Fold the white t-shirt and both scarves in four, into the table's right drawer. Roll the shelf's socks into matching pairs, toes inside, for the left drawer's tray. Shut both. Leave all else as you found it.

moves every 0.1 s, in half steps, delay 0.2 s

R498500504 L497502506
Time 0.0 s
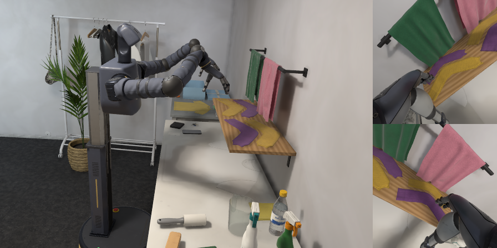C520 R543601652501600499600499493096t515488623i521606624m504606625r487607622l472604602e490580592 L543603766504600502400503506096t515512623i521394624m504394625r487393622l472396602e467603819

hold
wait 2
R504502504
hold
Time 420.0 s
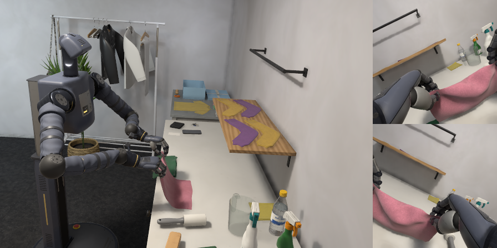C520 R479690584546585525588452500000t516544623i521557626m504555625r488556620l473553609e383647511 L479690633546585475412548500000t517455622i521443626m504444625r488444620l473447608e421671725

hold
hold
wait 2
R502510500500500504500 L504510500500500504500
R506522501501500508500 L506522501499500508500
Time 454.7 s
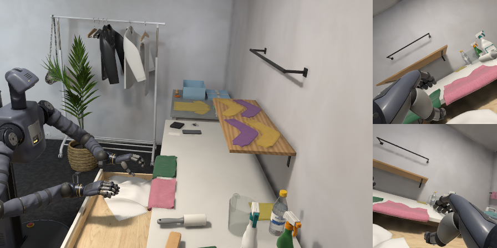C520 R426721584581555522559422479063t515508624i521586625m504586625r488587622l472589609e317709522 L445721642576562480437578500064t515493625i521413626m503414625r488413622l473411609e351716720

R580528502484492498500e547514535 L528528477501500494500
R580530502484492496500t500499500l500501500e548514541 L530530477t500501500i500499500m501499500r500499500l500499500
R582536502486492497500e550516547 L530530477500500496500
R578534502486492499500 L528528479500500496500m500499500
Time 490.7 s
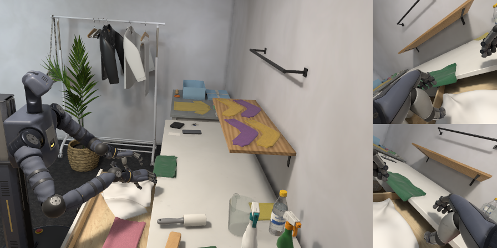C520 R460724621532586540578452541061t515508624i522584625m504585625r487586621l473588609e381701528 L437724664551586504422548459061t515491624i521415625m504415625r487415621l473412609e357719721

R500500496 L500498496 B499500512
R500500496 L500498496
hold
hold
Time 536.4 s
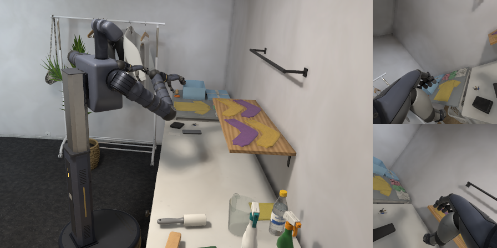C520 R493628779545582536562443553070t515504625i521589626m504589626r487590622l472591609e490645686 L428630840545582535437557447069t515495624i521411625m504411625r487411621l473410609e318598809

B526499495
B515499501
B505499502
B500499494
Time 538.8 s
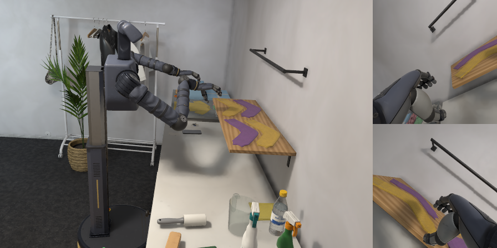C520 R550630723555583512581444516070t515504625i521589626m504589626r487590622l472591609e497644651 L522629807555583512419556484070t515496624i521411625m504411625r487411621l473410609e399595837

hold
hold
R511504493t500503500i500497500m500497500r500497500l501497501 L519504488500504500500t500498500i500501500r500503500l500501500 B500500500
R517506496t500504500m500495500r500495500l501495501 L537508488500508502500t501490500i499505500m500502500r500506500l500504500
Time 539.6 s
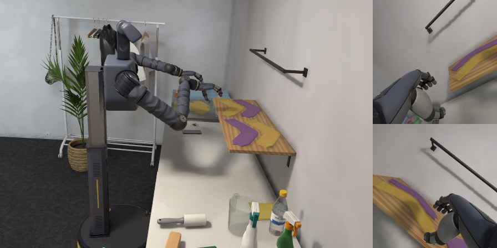C520 R553630724555583511581444517063t515508625i521586626m504585626r487585622l473586610e497644650 L528631806555583508417555489061t515490624i521415625m504413625r488415621l474416611e408600837

R523508492500500502500t500509500m500495500r500495500l500496500 L550510481500510502500t500496500i500505500m500505500r500505500l499504498
R522510496500500502500t500507500i500492500m500495500r500495500l500495500 L550510485500510500500t500496500i500505500m500508500r500505500
R524512498m500495500r500495500 L549512489500510500500t500496500i500505500m500505500r500505500l499506499
R524510498500500502500t500507500i500494500m500495500r500495500l500493500 L549512489498512502500t500493500i500508500m500508500r500505500
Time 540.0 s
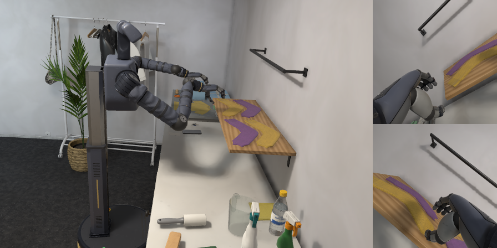C520 R558632722554583511581445517048t515516625i521579626m504578626r487579622l473582609e497644648 L539632801554584504416555495050t515485624i521420625m504421625r488421621l473421610e418606837

R524510496t500504500i500493500m500494500r500495500 L550512487500512502500t500491500i500505500m500505500r500505500l500505500
R525510494500500502500t500507500i500493500m500494500r500494500l500492500 L550512483500510502500t500493500i500508500m500505500r500505500l500505500
R525510494i500493500m500494500r500494500l500496500 L550512483500510502500t500497500m500505500r500505500l500505500
R524510496t500508500i500493500m500494500r500494500l500492500 L550510487500512500500t500494500i500505500m500505500r500508500l500505500
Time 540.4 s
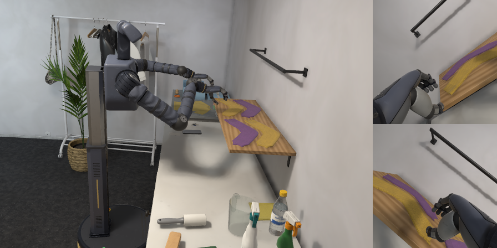C520 R563633721553584511582446517035t515522625i521571626m504572626r487573622l473575609e498643647 L550634798554584499416554502034t515477624i521428625m504429625r488427622l472426609e428609835

R524510498500500502500t500505500i500494500m500494500r500494500l500495500 L549512489500512500500t500497500i500506500m500505500r500505500l500505500
R524510498t500505500i500493500m500494500r500494500l500495500 L550512487500510502500t500493500i500505500m500505500r500508500l500505500e573502475
R522510496t500505500i500494500m500494500r500494500l500495500 L550512485500510502500t500496500i500506500m500505500r500505500l500505500
R525512494t500506500i500493500m500494500r500494500l500495500 L550510485500512502500t500496500i500506500m500505500r500505500l500505500
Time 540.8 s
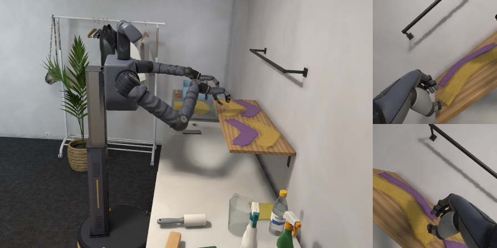C520 R568635719552585511583447518020t515529625i521563626m504564626r487565622l473567609e498643646 L560635794553584495416553509023t515472624i521435626m504435625r488435622l472432609e439610831

R524510496500500502500t500506499i500493499m500494499r500494500l500495500e503498452 L552512487500512502500t500496500i500506500m500505500r500505500l500505500
R522508496t500506499i500493499m500494499r500494500l500494500e502496454 L549510489500510502500t500496500i500506500m500505500r500505500l500505500
R514508499t500505500m500495500r500494500l500495500e498502456 L531508495500506502500t500496500i500506500m500505500r500505500l500505500
Ri500497500m500496500r500494500l500494500 Lt499496500i500506500m500505500r500505500l500505500
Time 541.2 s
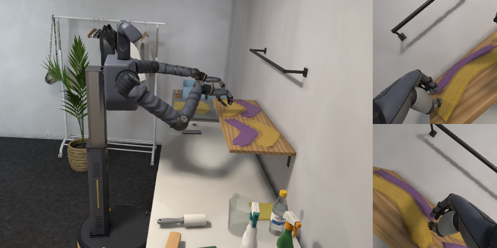C520 R573636717552585511583447518006t515535624i521554626m504557625r487558622l473561609e499641645 L571637790552585491416553515011t515467624i521442626m504441625r488441622l472439609e449609827

Rt500504500m500496500l500495500 Lt499496500i500505499m500505500r500505500l500505500
Rt500505500 Lt500495500m500505500r500504500l500505500
Rt500509497i500495498m500498499 L501504506t500495500
R502504504t502521491i499488495m500495497 Lt500495500
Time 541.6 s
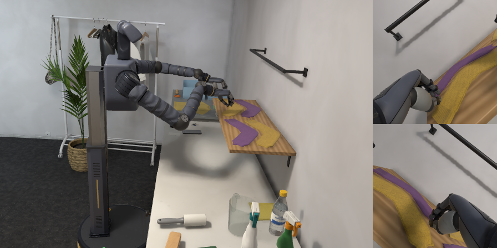C520 R574637717552585511583447518000t515539625i521551626m504552625r487551622l472554610e499641645 L573637789551585491416552516000t515463624i521449625m504447625r487447622l472445609e450609826

R503506506t503524489i499486494m500494497 L505506507t501492497i500505499m501502499
R503506508t502513495i499491497m500497499 L503508508t502480492i499511496m501506498
R501506508t501503499i499496498m500500501 Lt503475488i498515494m501507496
Rt501500500i498498499 Lt502485494i498510496m500504498
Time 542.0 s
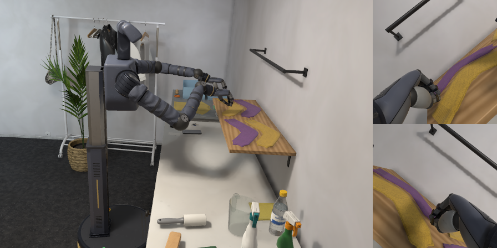C520 R574637717552585511583447518000t515545623i523551626m504549624r487551622l473553609e499641645 L573637789551585491416552516000t515458624i521449626m504450625r488449622l472447609e451609826

Rt500501499 Lt501495498i500505498m500501499
Ri500497499 L504504504t501500499i502503499m499500500
R502504502t500502499 Lt501500499i501502499
R510514503 L512514503
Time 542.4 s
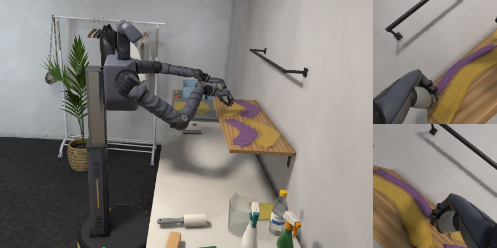C520 R574637718552585511583447518000t514542624i521552626m504550625r487551622l473553609e499641645 L573638789552585491416552516000t514457624i521449626m504450625r488449622l472447609e451609826

R520526504 L522526504i500502499
R524532506 L526534503m501500500
R522532506 L524534502
R514530503 L516530504
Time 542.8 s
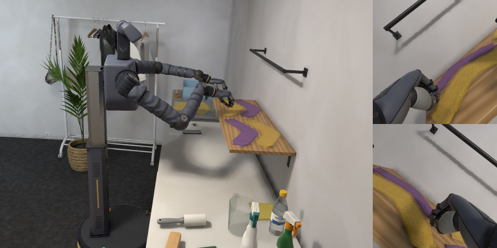C520 R576640718552585511583447518000t514542624i522551626m504550625r487551622l473553609e499642646 L576640789552585491416552516000t514458623i521449625m503451625r488449622l472447609e454610824

R506528503 L508528505
R502526504 L503526506
R500526504t501503499 L503526506
R502526504 L503526506
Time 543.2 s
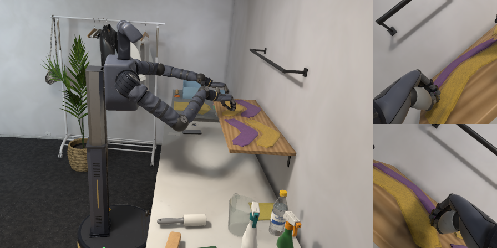C520 R579646718552585511583447518000t514542624i522551626m504550625r487551622l473553609e498644646 L578646788551585491416552516000t514459623i521449625m504450625r488449622l472447609e455612823

R502524502 L505524507
R502518504i499496499r500498500l500499500 L505518507t501494498i500505498m500502499r500504500l500504500
Rt502513495i498490496m500497498r500496500l500496500 L503516506t502482492i499513495m500506497
R502512504t503525489i498483493m501494496 Lt504471485i498519491m500509495
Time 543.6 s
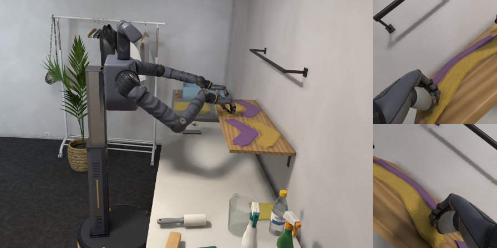C520 R579650718552585511583447518000t515543623i522552626m504550625r487551622l473553609e496646646 L578650788552585491417553516000t515457623i521448626m504450625r488449622l472447609e456614822

R502512504t505531483i497479490m501492495 L505514507t505471485i497520491
R494510503t506530484i499479490 L495510506
R484508502e494506453 L485510507
R474506503t506526485 L473510507m503509496
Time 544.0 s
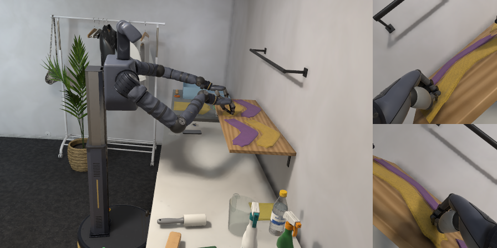C520 R578651718552585511583447517000t513547622i520552626m504550624r487547622l473549609e496646645 L578651788552585491417553516000t512452621i521450625m502451624r488453622l472451609e455614823

R466506503 L465510507
R461506504t505526485 L461510506500502502500
R461506504 L461510506m502510495
R468506503 L467510505
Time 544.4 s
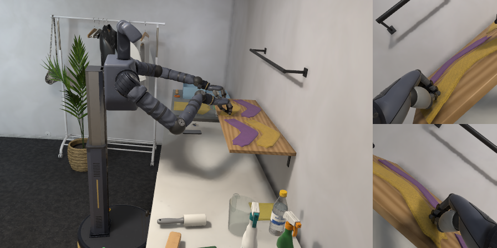C520 R572651718552585511583447517000t514548622i522551626m504550625r487547622l473549609e494648643 L572651788552585491417553516000t513451621i521450626m503450625r487453622l472451609e448616826

R476506504m501491496 L476510504
R487506505 L485510505
hold
R502502504t504519490i497484493m500494497r500502500l500501500 L499506506t505482491i499515493m501507496r500498500l500498500
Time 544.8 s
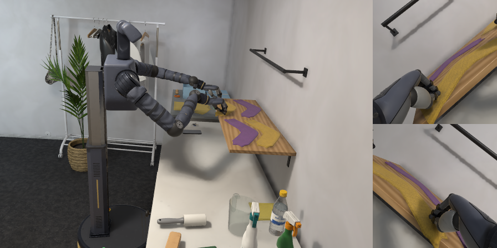C520 R565651718552585511583447518000t514548622i522551626m504550625r487547622l473549609e492650643 L565651788552585490417553516000t513451621i521449626m503450625r488453622l472451609e443617828

R502498504500500500500t502505498i498494497m500499499r500505500l499505500 L501502506t504496498i500505497m501501498r500495500l500495500
R502486504500500498500t501490502i499506500m500507500r500508500l499510500 L501490506500502500500t503511503i501492501m501494500r500490500l500490500
R499476506t501490503i497507501m500504500l498507500 L500478504498502498500t502510503i501496500m500495500r500493500l499494500
R497476506502500496500t501486502i499510500m500508500r500509500l500508500 L498476502498502496500t502514503i500492500m500491501r500491500l500494500
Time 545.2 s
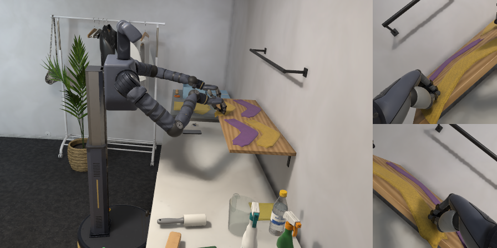C520 R565650718552585511583447518000t514548622i523550625m504551625r487550622l472552609e493650643 L565650788552585490416552516000t513452621i521448626m503449625r488450622l473448609e443616828

R496482504503502494500t501492502i499503500m500503501r500504500l501503500 L496484504499500494500t500507501i500498499m500496500r500497500l500496500
R488490499503502490500t500489500i499509499m500510500r500509500l501508500e493506447 L487490505499500490500t500510500i500491499m500491500r500491500l500491500
R476496498503500486500t500497500i500502500m500503500r500503500l501503500 L475496506497502488500t500503500i500498500m500498500r500497500l500495500
R462500494502500484500t500490500i500510500m500510500r500510500l500510500 L463500506495502485500t500510500i500490500m500490500r500490500l500489500
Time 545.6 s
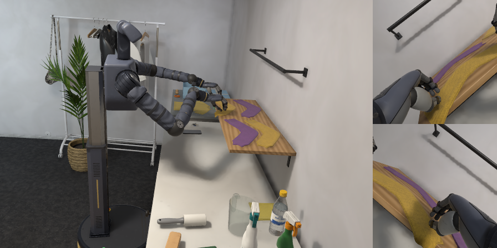C520 R564644718555583512581444516008t515535624i521559626m504558626r487559622l472560609e493650642 L564645788555583490419556516009t515465624i521442625m504441625r488441622l472440609e440617829

R453500491504500484500t500497500i500502500m500502500r500503500l500503500 L455500506496502483500t500503500i500497500m500497500r500497500l500496500
R453502491504500484500t500489500i500510500m500510500r500510500l500510500 L453502506498500484500t500511500i500489500m500489500r500489500l500489500
R459502492504500484500t500498500i500502500m500502500r500502500l500502500 L457504506498500484500t500503500i500497500m500498500r500498500l500498500
R468508495504500484500t500490500i500510500m500510500r500510500l500510500 L469508505496500483500t500510500i500490500m500490500r500490500l500490500
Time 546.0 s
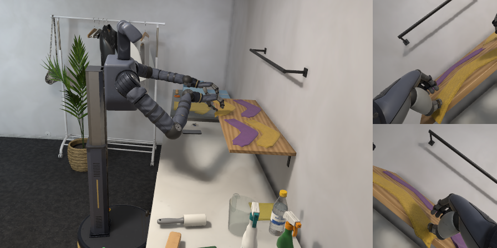C520 R556643716564575514574434515023t515528624i521566625m504566625r487566622l473568610e488655638 L556643789564575487426566515024t515472624i521434625m504433625r487433622l472431609e429623831

R478512500503500486500t500498500i500502500m500502500r500502500l500502500 L479514506495500485500t500503500i500498500m500498500r500498500l500498500
R486522501501500486500t500490500i500510500m500510500r500510500l500510500e476510439 L485524507497500486500t500510500i500490500m500490500r500490500l500490500
R490532501502500484500t500498500i500502500m500502500r500502500l500502499e474510439 L487532507497500486500t500503500i500498500m500498500r500498500l500498500
R492542501504500484500t500490500i500509500m500509500r500510500l500510499e468514441 L489542505497500486500t500510500i500490500m500490500r500490500l500490500
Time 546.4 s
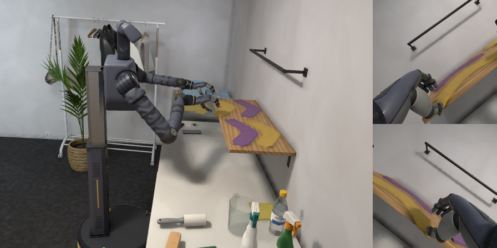C520 R550644715573567515566426513038t515520624i521573626m504574625r487574622l473576610e483659634 L549644789573567486434574513039t515480624i521426625m504426625r487425622l472423610e421633828

R494546501503500486500t500489500i500510500m500510500r500510500l500509500e467514445 L493546505497500486500t500510500i500491500m500491500r500491500l501494500
R498534502 L498534504497500490500
R500516504500500498500 Ll500496499
Rl500501500 L502506502
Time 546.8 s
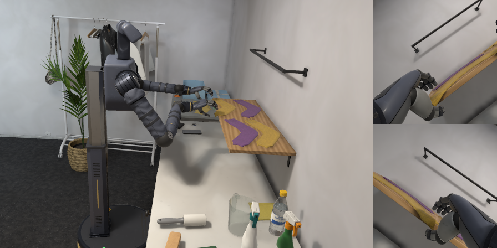C520 R548651714579558516557419512060t515510624i521584626m504584626r487585622l472588609e478662631 L547652789579559484442581512061t515491624i521415625m504415625r487415622l473413610e417646821

Lr500499500
hold
hold
R500502502 L500506504
R500502500
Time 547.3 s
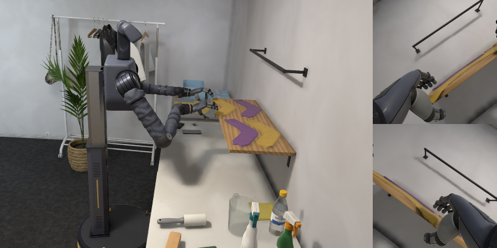C520 R548652715580558517557419512066t515506624i521587626m504587626r487587622l472590609e478662632 L548652789580558484443581512066t515494624i521413625m504413625r487412622l472410609e417646820

L500506504
hold
hold
R512510505 L510510503
R522516506 L520516502
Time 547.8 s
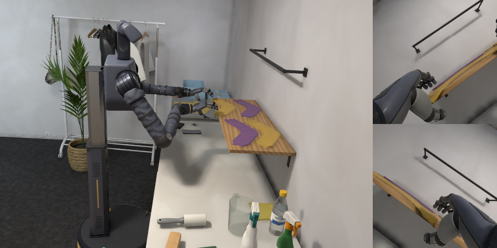C520 R548652714580558517557419512066t515506624i521587626m504587626r487587622l472590609e478662631 L547652789580558484443581512066t515494624i521413625m504413625r487412622l472410609e417646820

R527516507 L528516503
R528512505 L528512503
R526508505 L526510503
R524506502 L524508504
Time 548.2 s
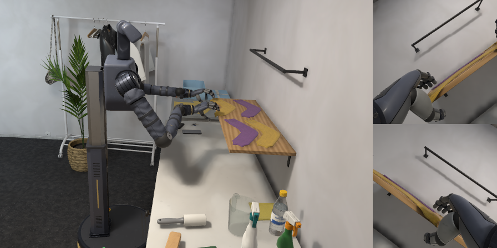C520 R552654715580558517557419512066t515506624i521587626m504587626r487587622l472590609e479662632 L552654789580558484443581512066t515494624i521413625m504413625r487412622l472410609e421647819

R526506503 L526506505
R528504503 L528506503
R526504505e508486463 L526506503
R520504504 L520506504
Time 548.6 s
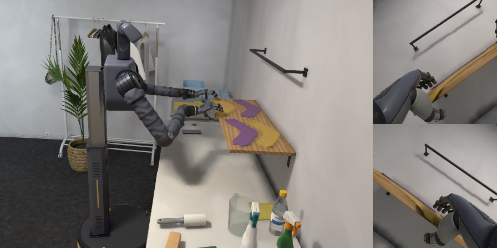C520 R558654715580558517557419512066t515506624i521587626m504587626r487587622l472590609e481660633 L557655789580558484443581512066t515494624i521413625m504413625r487412622l472410609e427647818

L510504505
R504504502
L500504502
R500502504t500504500i500499500m500499500r501499500l500498500 Lt501496500i500502500m501501500r500502500l500502500
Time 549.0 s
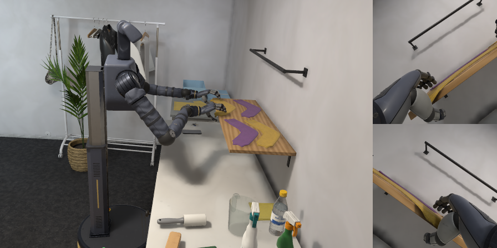C520 R561655715580558517557419512066t515506624i521587626m504587626r487587622l472590609e482659633 L560655789580558484443581512066t515494624i521413625m504413625r487412622l472410609e429647818

Rt501512500i500495500m500497500 Lt501491500i499505500m501502500
R500502502t500502500i499500500m500499500r500496500l500496500 L502502504t500497500i500502500m500501500r500504500l500504500
R500498502t501512499i500494499m500495499l500498500 L500500504t500487500i500507500m500505500
R498496502t499500500i500497500m500497500l500497500 L498498504t500499500i500503500m500503500r500503500l500504500
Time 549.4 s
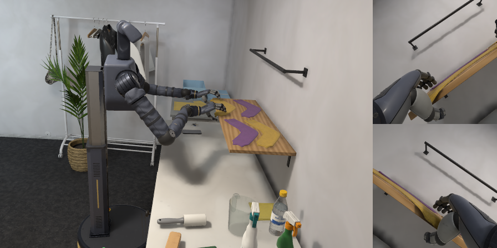C520 R561654715580558517557419512058t515512624i521584626m504586626r488587622l472588609e483659633 L560655789580558484443581512059t515489624i521416625m504414625r487414622l473412609e429647818

R496494502t500507500m500498500r500497500l500497500 L496496504t500493500i500504500r500503500l500503500
R496494502t501515498i500492500m500495500r500493500l500494500 L498494504t501485497i500509499m500505499r500505500l500505500
R498494502t500501500i500499500m500499500l500495500 L498494504t500499500i500501500m500501500l500503500
R498494502t500504499i500495499m500496499r500493499l500494500 L496496504t500493499i500505500m500504500r500507500l500506500
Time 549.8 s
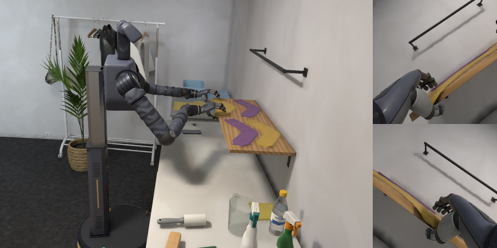C520 R560653715580558517557419512050t515517624i521581626m504583625r487583622l473583609e483659633 L560653790580558484443581512049t515483624i521420625m504417625r487418622l473417609e429646819

R500494502t500503500i500496500m500496500r500494499l500494500 L498494504t500496499
R498498502t500506500r500496500 L500498504m500503500r500506500l500505500
R498498504t500504500i500497500r500497500 L500500504t500497500i500503500m500503500r500505500l500505500
R498500502t500504500i500497500m500497500r500497500l500497500 L498500504t500497500m500503500
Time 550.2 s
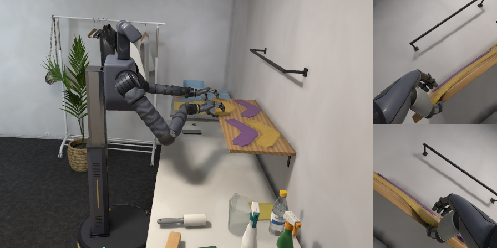C520 R560651714580558517557419512038t516523624i521575625m504578625r487574621l473576609e483659633 L559651790580558484443581511037t516476623i521426625m504422625r487425622l473423609e428644820

R500500502t500504499i500497499m500497499r500496500l500497500 Li500502500r500503500
R500502502t500504499i500497500m500497500l500497500 L500502504t500496500i500503500m500503500r500503500l500503500
R500500502t500504499i500497500m500497500r500497500l500497500 L500502502t500495499i500504499
R498500502 L498502502t499502501i500502500m500503500r500503500l500503500
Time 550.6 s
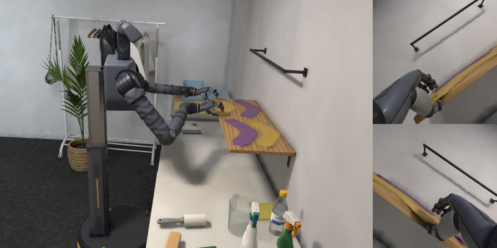C520 R559650714580558517557419512030t516527624i521571625m504574625r487570621l473572609e483659633 L558650790580558484443581512032t516474623i521429625m504425625r487429622l473427609e427644820

Ri500498500m500498500r500498500l500498500 L498502504t499505501i500503500m500505500l500502500
R500502504t500503500i500498500m500498500r500498500l500498500 Li500503501r500504500l500504500
R500502504t500504500i500497500m500498500l500498500 L500504504i500504500m500505500
Rt499497501i500498500m500498500r500498500l500497500 L500504504i500503500m500505500
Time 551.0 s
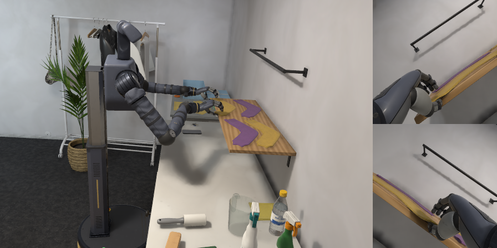C520 R559649714580558517557419512024t516530623i521568625m504571625r487567621l473570609e483659633 L558650790580558484443581512029t515475624i521432625m504429625r487433622l473430609e427644821

R500504502t499494501i500497500m500496500r500498500 Lm500505500
Ri500496500m500496500r500496500l500496500 Lt501491498i500504499m500501499r500503500l500504500
R500504502m500496500r500497500 Lt500496500i500502500m500503500r500502500l500503500
Rm500496500l500498500 L500504502t500496500i500502500m500503500
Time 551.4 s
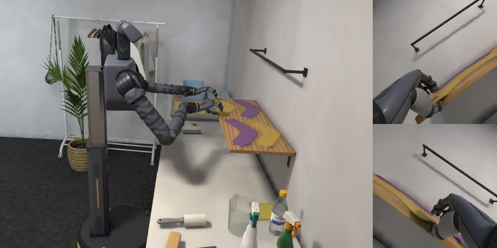C520 R558649714580558517557419512024t515528624i521565625m504568625r487565621l473567609e483659633 L558650790580558484443581512026t515477624i521436625m504435625r487435622l473433609e427644821

Rt500502500m500500501r500498500l500498500 Lt500498501
Rt501512498i500495499m500498500r500497500l500498500 Lt500497500
Rt500503500i500499500m500498500r500501500l500501500 Lt501493498i500503499m500502499r500505500l500505500
Rt500502500i500501500m500499499r500501500l500501500 Lt502482494i499510497m500505498r500506500l500506500
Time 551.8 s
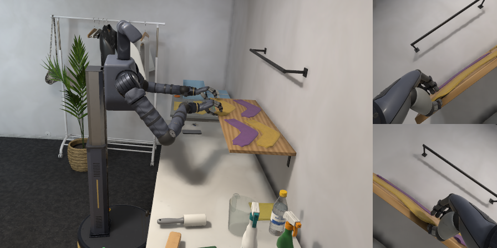C520 R558649714580558517557419512022t515527624i521562625m504565625r487562621l473563609e483659632 L558649790580558484443581512018t515471624i521438625m504438625r487437622l473436609e427644821

Rt501509498i500495499m500496499r500496500l500496500 Lt500496499i500501500m500501500r500504500l500503500
Rt500501501i500501501m500499501r500501500l500501500 L500504504t500497499i500499500r500502500l500501500
Rt501507498i500497499m500498499r500496500l500496500 Lt499501501i500497501m500499501
Rt499497502i500502501m500499501r500501500l500501500 Lt500498500i500501500r500501500l500501500
